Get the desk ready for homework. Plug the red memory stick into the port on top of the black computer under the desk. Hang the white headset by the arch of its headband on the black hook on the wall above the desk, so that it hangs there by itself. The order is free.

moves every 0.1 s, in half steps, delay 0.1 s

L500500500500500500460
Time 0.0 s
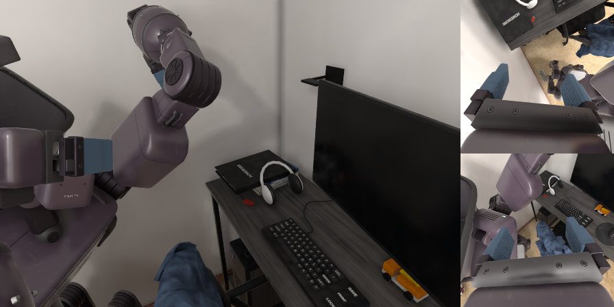C528 R448539329524547585597495476094e466585244 L454548466532595498479505402094e479533396

L503504513505496503460
L509510535512492508460
L516518565523486515500
L521526590534478521460
L523526601541474523471
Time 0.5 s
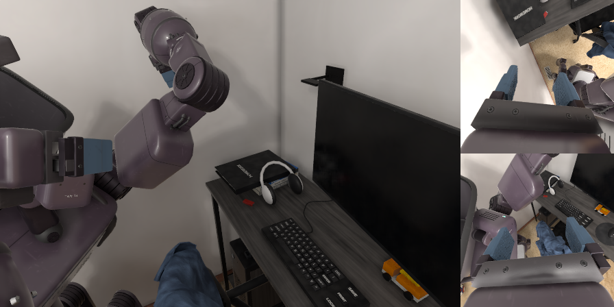C528 R448539329524547585597495476094e466585244 L457552478522596515488518402052e485540401

L524522603545474522500
L525512594548476519500
L525500581551478517500e549590529
L527488569553480516500
L529480559554482514500
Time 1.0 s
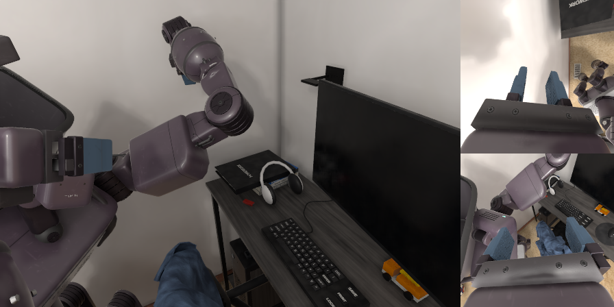C528 R448539329524547585597495476094e466585244 L463554501499583556501556417036e498561410

L529474552556484513500
L526470546556486510500
L527466540556488510500
L528464536556488510500
L527460532556488510500
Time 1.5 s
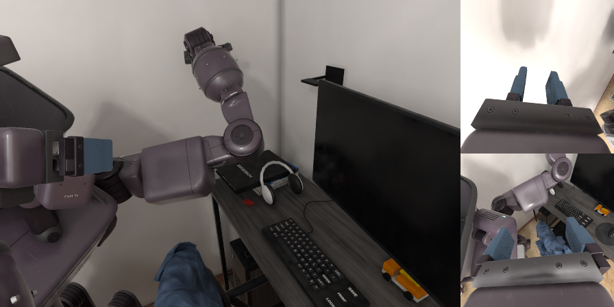C528 R448539329524547585597495476094e466585244 L471546512483546587502589454036e505583414

L527460529555488509500
L528456526555490509500
L529456525556492507500
L529454522557492509500
L530454519556490510500
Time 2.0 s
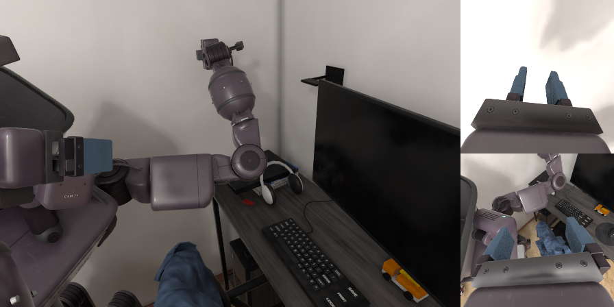C528 R448539329524547585597495476094e466585244 L479534520473492596496600507036e505605425

L530456517556492510500
L530458514556494510500
L533462511556496510500
L538466510556498513500
L542472509554500517500
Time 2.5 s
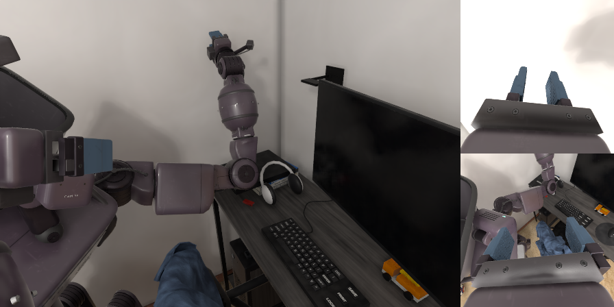C528 R448539329524547585597495476094e466585244 L487524523471449581487586549036e497623444

L543476508554502520500
L548484504554504523500
L551494501550506525500
L556506497547510531500e404540597
L560514493543512535500e407532585
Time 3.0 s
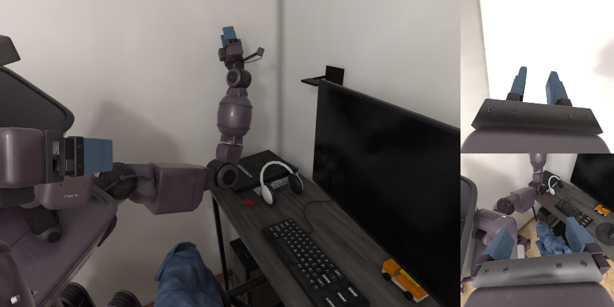C528 R448539329524547585597495476094e466585244 L499522524489414550475551582036e476637470

L563528491538514538500e406526575
L566540488532516544500e404522569
L564552485525518547500e407520558
L564562482519520550500e415518546
L564572480513520552500e428520533
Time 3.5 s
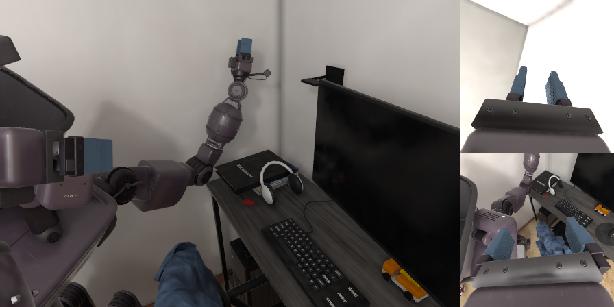C528 R448539329524547585597495476094e466585244 L516533521531408525476517595036e453643486

L564580480509518553500e442522521
L561582479504516554500
L560584478504516554500e459514511
L559584476504516554500e460504515
L556586476504516554500e462496517
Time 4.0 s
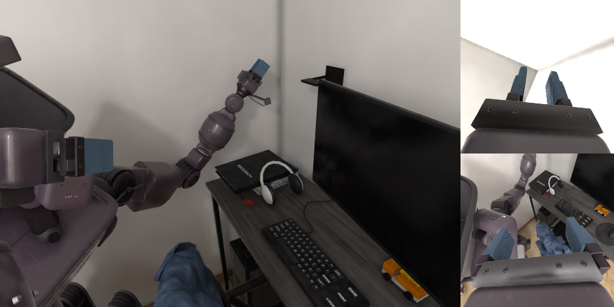C528 R448539329524547585597495476094e466585244 L531554515573433512486503599036e440647490

L553590476501514557500
L548592473498514557500
L541594471496512556500
L534596466494508555500
L522600461490502556500
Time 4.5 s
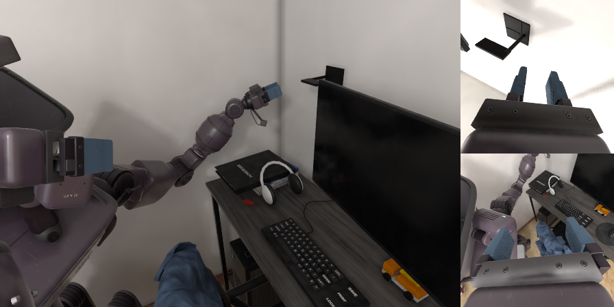C528 R448539329524547585597495476094e466585244 L544581507598481504497502600036e435646492

L511602457486498554500
L497600453482492552500
L480596449478484548500
L463590445475476545500
L449586443473470539500
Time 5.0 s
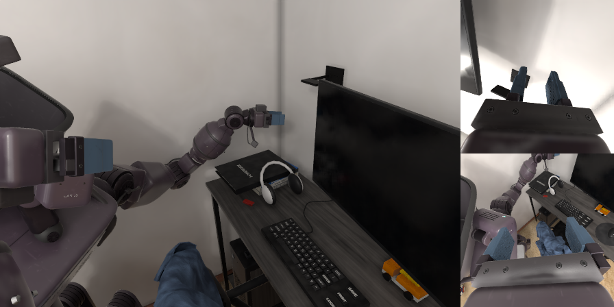C528 R448539329524547585597495476094e466585244 L539606494595525516480517596036e431651491

L441578443472464535500
L435576442470462533500
L435574445471462530500
L435576448472460529500
L440580464475458529500
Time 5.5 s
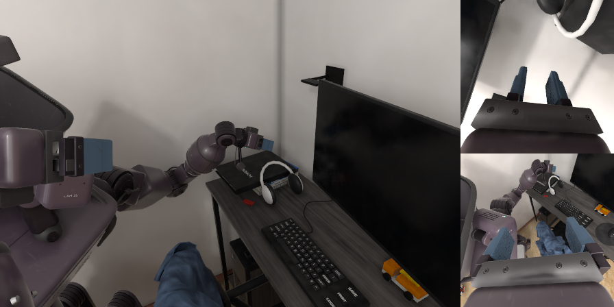C528 R448539329524547585597495476094e466585244 L524623481578553534446528579036e428658487

L450586485481458527500
L463578503487464522500
L476560512492472515500
L486536512495482510500
hold
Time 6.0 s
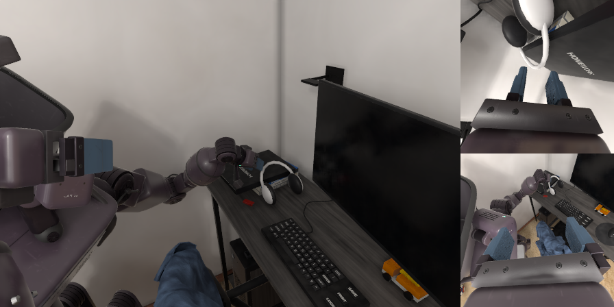C528 R448539329524547585597495476094e466585244 L514641481555569547421525556036e426663484

hold
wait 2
L501502502
L505510512
L511522522503500500500
L519534531
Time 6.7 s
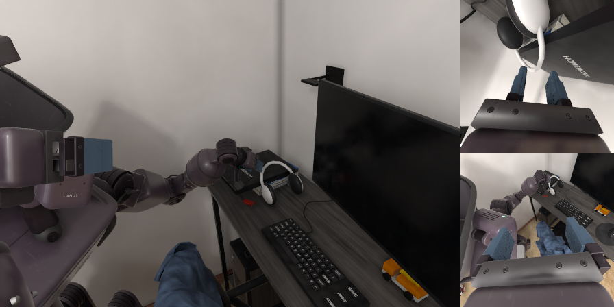C528 R448539329524547585597495476094e466585244 L515642482555569547421525556036e425664484

L523538533
L523534527
L518526518
L511514509
hold
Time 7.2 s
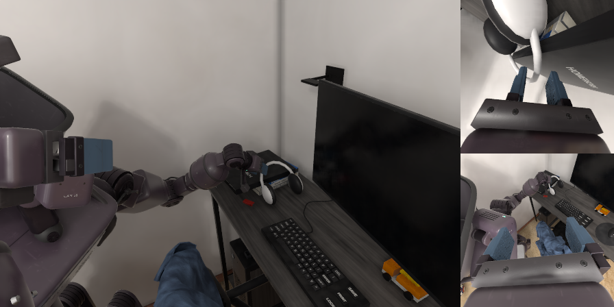C528 R448539329524547585597495476094e466585244 L520650489555568548421524557036e424665483

hold
hold
L501502502
L503504503
L505506503
L507506505
